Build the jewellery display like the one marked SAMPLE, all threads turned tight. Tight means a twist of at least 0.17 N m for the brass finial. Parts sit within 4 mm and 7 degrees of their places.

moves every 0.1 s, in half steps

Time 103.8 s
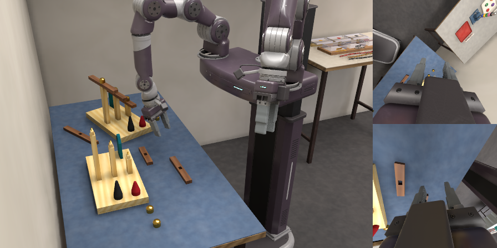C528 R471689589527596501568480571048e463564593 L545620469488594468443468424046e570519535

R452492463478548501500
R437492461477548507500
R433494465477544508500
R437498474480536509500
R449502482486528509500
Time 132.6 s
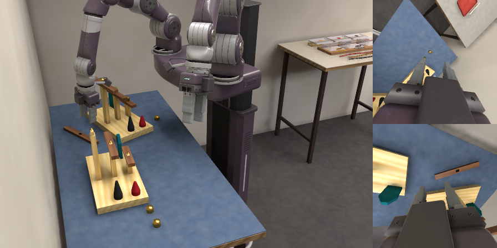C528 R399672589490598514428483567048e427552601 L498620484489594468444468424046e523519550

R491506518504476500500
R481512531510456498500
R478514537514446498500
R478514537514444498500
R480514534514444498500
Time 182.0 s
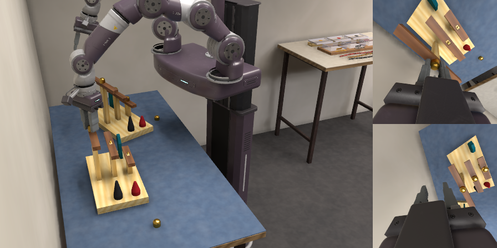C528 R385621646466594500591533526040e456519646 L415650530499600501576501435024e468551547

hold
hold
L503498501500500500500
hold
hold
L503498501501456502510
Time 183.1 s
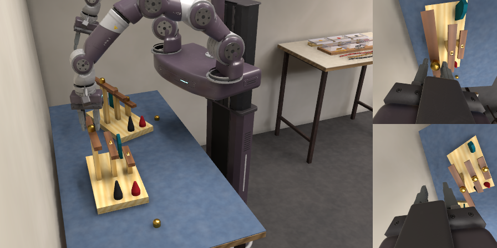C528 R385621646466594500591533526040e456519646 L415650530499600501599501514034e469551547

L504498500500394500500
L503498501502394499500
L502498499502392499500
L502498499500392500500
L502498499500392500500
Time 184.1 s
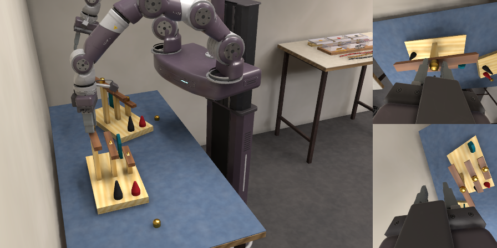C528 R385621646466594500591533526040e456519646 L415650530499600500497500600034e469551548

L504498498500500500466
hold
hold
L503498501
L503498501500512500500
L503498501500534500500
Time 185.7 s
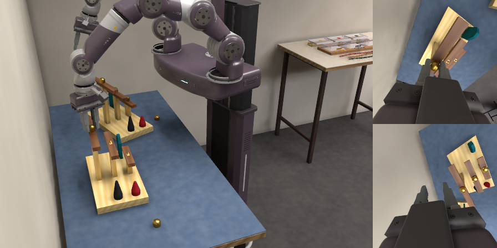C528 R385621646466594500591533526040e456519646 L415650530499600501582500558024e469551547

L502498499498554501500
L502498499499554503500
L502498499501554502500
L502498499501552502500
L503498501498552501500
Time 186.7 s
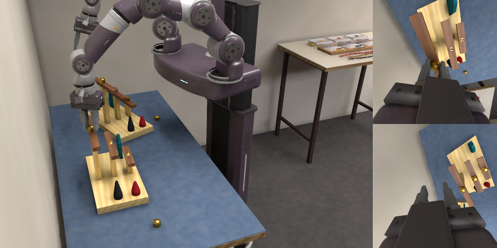C528 R385621646466594500591533526040e456519646 L415650530499600501599501486025e469551548

L503498501
hold
hold
hold
L502498499500514500500
L502498499500530500500
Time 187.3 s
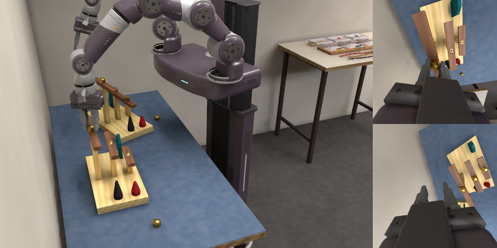C528 R385621646466594500591533526040e456519646 L415650530499600500599501485025e468551548

L504500500500536500500
L504500500500534500500
L503500501500522500500
L502500499500510500500
hold
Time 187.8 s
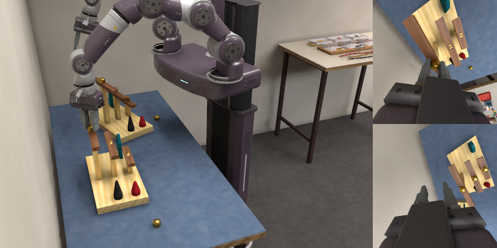C528 R385621646466594500591533526040e456519646 L415650530499600500594501465024e468552548

hold
L503500501500514500500
L503500501500526500500
L503500501500532500500
L502500499501532502500
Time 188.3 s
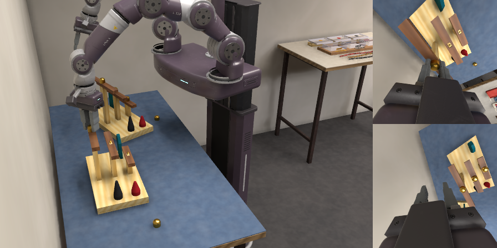C528 R385621646466594500591533526040e456519646 L415650530499600500588501452024e468552548

L502500499501522502500
L502500499500510500500
hold
hold
L503498501500514500500
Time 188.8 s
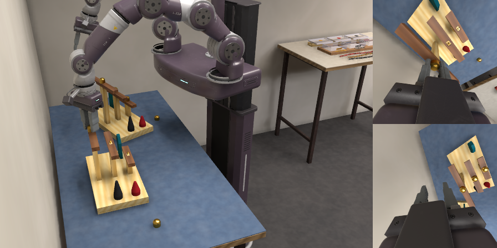C528 R385621646466594500591533526040e456519646 L415650530499600501583501444024e468552548

L503498501500526500500
L502498499500520500500
hold
hold
L503498501499512503500
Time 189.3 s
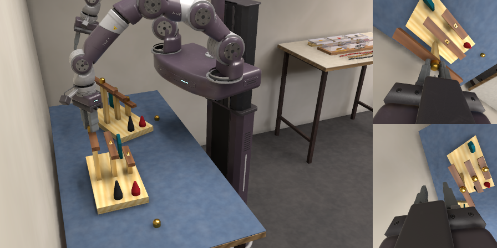C528 R385621646466594500591533526040e456519646 L415650530500600501576501435024e468552548

L503498501499522503500
L503498501500524500500
L502498499500522500500
L502498499500514500500
L502498499500506500500
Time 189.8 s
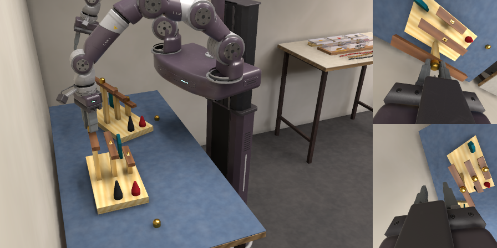C528 R385621646466594500591533526040e456519646 L415650530499600500563501423024e468552548

hold
hold
L503498501500500500526
hold
hold
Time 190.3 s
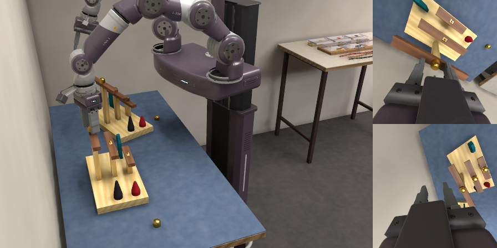C528 R385621646466594500591533526040e456519646 L415650530499600500563501422050e468552548

hold
hold
L504492498
L504480498
L504458500
L504440500
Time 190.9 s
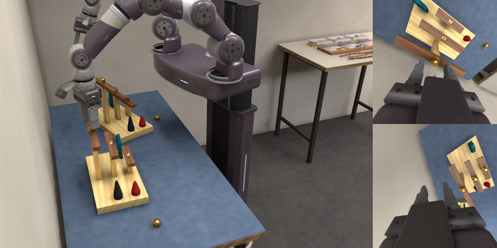C528 R384621646466594500591533526040e456519646 L415644530499600500563501422050e470549548

L505430497500494500500
L507430492500486500500
L514446487500474500500
L519468484500462500500
L524490480500452500500
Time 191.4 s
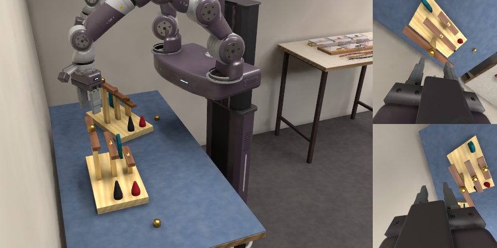C528 R385621646466594500591533526040e456519646 L418631527499600500579501438050e476542549

L528504476502446499500
L528510476502444499500
L528512476500444500500
L528510476500444500500
L528508476500444500500
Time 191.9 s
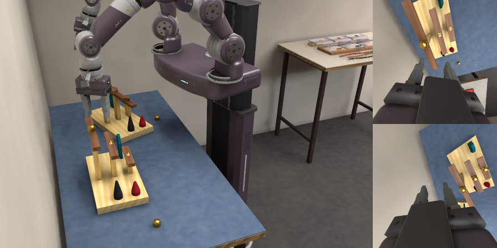C528 R385621646466594500591533526040e456519646 L425634521499600501599501485050e479540545

L528510476500442500500
L528510476500442500500
L528510476499444498500
L528510476499444498500
L527510476500444500500
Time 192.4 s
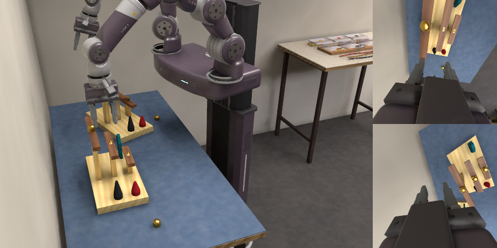C528 R385621646466594500591533526040e456519646 L432637514499600501593501537050e481540542

L528510476500444500500
L528512476500444500500
L528514476500442500500
L528520476500444500500
L528528476499444498500
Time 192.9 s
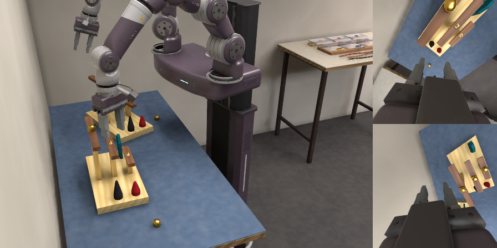C528 R385621646466594500591533526040e456519646 L438642507499600501562500579050e484541538

L529534477499444498500
L526534479498446501500
Re500502500 L518522487500466500500e497504484
L509506496500488500500
hold
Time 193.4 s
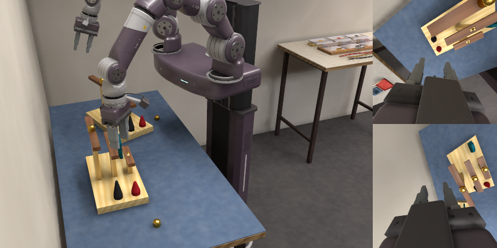C528 R385621646466594500591533526040e456520646 L443647503499600501534500594050e483543533

hold
L501498502
hold
L500498500
hold
L501498502
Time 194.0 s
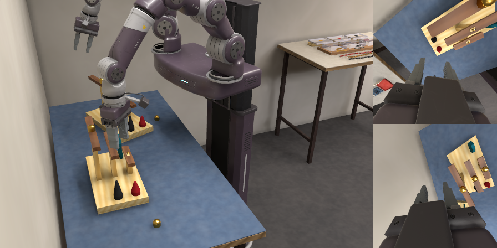C528 R385621646466594500591533526040e456520646 L442647503499600500535500594050e483543534

hold
hold
hold
L513516490500476500500
L524532480500454500500
L528540476500444500500
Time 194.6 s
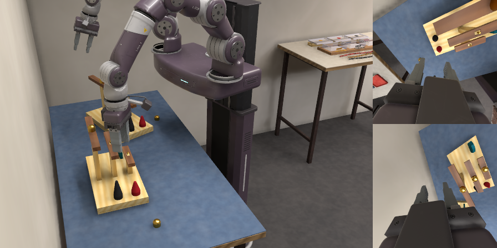C528 R385621646466594500591533526040e456520646 L444651502499600500519500598050e483545532

L528540476500442500500
L528540476500442500500
L527538476500444500500
L529540477498444501500
L529540477497444499500
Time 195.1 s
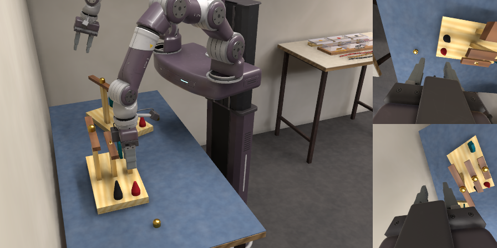C528 R385621646466594500591533526040e456520646 L451662495499600501467499594050e484551525

L529540477500444500500
L527538476500444500500
L527538476500442500500
L529540477500442500500
L527540476498444501500
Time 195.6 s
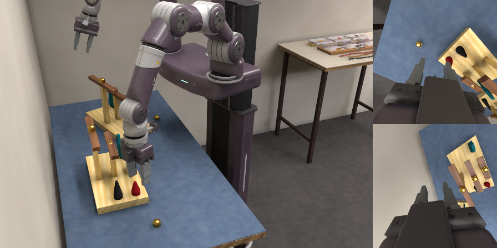C528 R385621646466594500591533526040e456520646 L458673488499600501424499565050e485559518

L527538476497444499500
L527538478499444498500
L527538478500444500500
L527538476500444500500
L527538476498446501500
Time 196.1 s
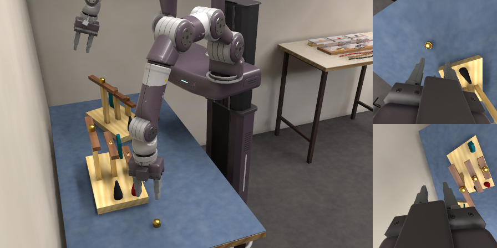C528 R385621646466594500591533526040e456520646 L465684482500600501402500518050e487568511

L523536483498454501500
L518532487500466500500
L512526492500478500500
L506520495500488500500
L502512499
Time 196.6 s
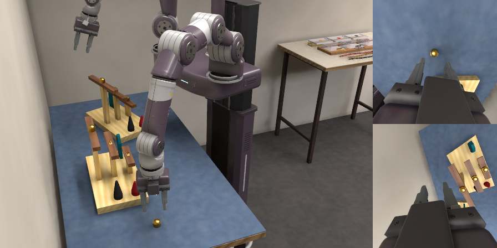C528 R385620646466594500591533526040e456520646 L469692478499600501401500490050e489576507

L501506502
L501502502498500501500
hold
hold
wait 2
L503510501
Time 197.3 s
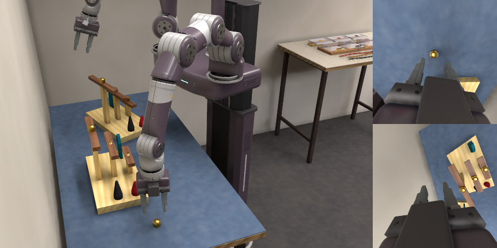C528 R385621646466594500591533526040e456520646 L468693478499600500401499489050e489576507

L504522498499500498500
L505534496
L505540496
L505542497
L504538498
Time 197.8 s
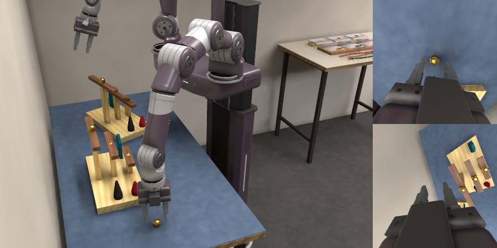C528 R385621646466594500591533526040e456520646 L469702477500600500401500489050e489585506

L503526501
L503512501
hold
hold
L500498500
hold
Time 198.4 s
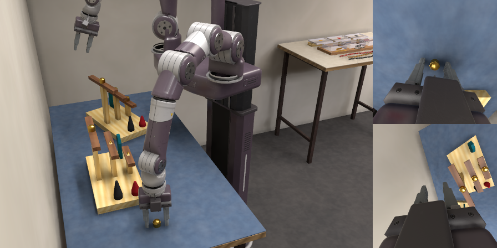C528 R385621646466594500591533526040e456520646 L469706477500600500401500489050e488589505

hold
hold
L501498502500500500460
L501498502500500500460
L501498502500500500460
L501498502500500500490
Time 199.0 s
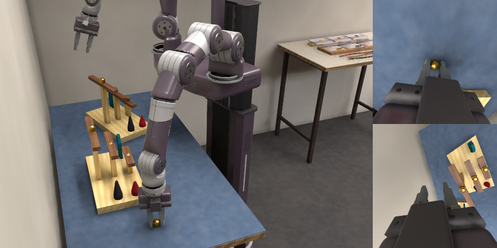C528 R385620646466594500591533526040e456520646 L469706477500600500401500489024e488589505

L503494501500500500490
L503488501500500500490
L500474504500498500500
L495456509500496500500
L489438519500490500500
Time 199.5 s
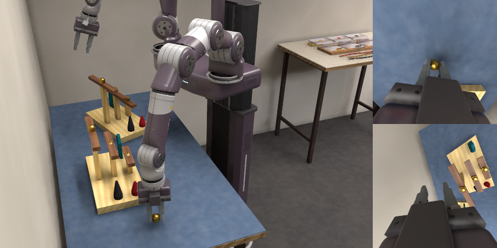C528 R385620646466594500591533526040e456520646 L469700478500600500401500487024e488584506

L482426528500482500500
L474422539500474500500
L468422550502468499500
L465424556502464499500
L462424560500462500500
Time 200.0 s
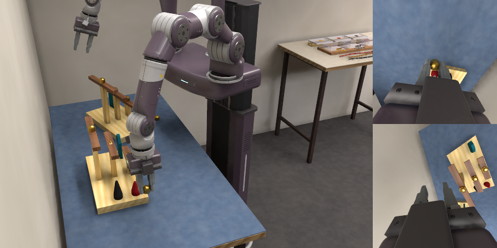C528 R385621646466594500591533526040e456520646 L461680490500600500408500461024e485565515

L462424560500460500500
L462424560502460499500
L462426560502460499500
L461428558500462500500
L461434558500462500500
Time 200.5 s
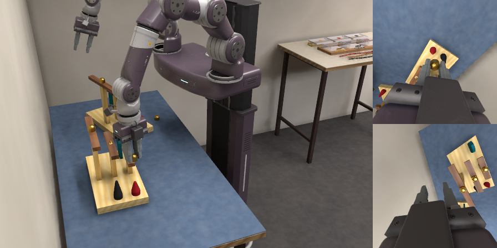C528 R385621646466594500591533526040e456520646 L451661505500600499427500432024e483549530

L462446560501462502500
L462460560503460501500
L461472558502460499500
L461482558500462500500
L461488558501462502500
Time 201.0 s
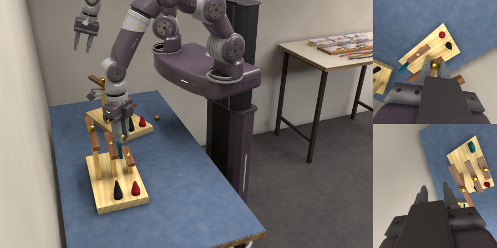C528 R385621646466594500591533526040e456520646 L440653521501600500455500411024e480543541

L465494556501462502500
L469502552500466500500
L474510543500474500500
L481520531501480502500
L489526519501488502500
